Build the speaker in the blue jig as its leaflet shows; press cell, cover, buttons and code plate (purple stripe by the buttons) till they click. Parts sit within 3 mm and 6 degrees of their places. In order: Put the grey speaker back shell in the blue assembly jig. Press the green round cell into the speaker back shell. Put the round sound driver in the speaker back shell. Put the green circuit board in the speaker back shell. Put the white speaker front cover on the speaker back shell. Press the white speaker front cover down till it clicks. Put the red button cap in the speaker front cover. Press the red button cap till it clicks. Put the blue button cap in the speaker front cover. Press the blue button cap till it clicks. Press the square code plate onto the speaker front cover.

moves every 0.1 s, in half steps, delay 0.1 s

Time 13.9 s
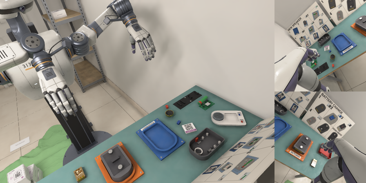C536 R423589373500600500555500417096t515488623i521606624m504606625r487607622l472604602e344544342 L491586442500600500445500583096t515512623i521394624m504394625r487393622l472396602e461551543

hold
Lm500502500
Li498500500m500519499r500511501l500502501
Li496500500m500544485r500542494l502524507
Li495500500m501556462r502564467l506554496
Lm502542456r503552448l507562468
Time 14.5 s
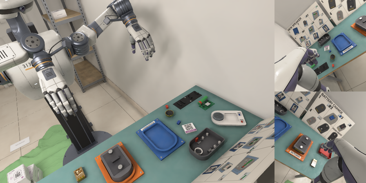C536 R423589373500600500555500417096t515488623i521606624m504606625r487607622l472604602e344544342 L491586442500600500445500583086t515512623i518395624m504426618r487421620l473410608e461551543

Li498500500m502519468r502524454l504539454
Lr501504475l502512462
Lm501501493
Lm500500495r500500498
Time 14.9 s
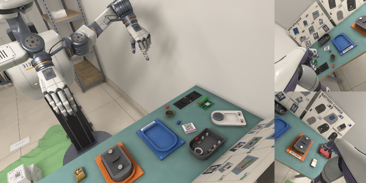C536 R423589373500600500555500417096t515488623i521606624m504606625r487607622l472604602e344544342 L491586442500600500445500583071t515512623i516395624m506456579r490460568l478461563e461551543

Lr500500498l500500498 B501500495
B505500483
B510500468
B515500453
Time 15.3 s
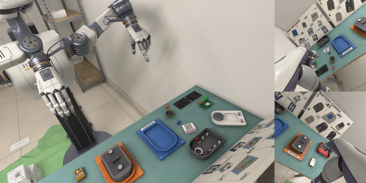C536 R420589371500600500552500415096t515488623i521606624m504606625r487607622l472604602e342544341 L491586437500600500448500585072t515512623i516395624m506456574r490460566l478461560e463551540

B518501442
B520502434
B520503432
B520504433
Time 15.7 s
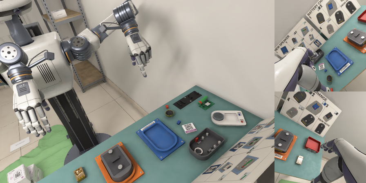C536 R407589352500600500536500407096t515488623i521606624m504606625r487607622l472604602e326544339 L488586405500600500464500593072t515512623i516395624m506456574r490460566l478461560e479551514

B518504438
B514504447
B510504460
B506503475
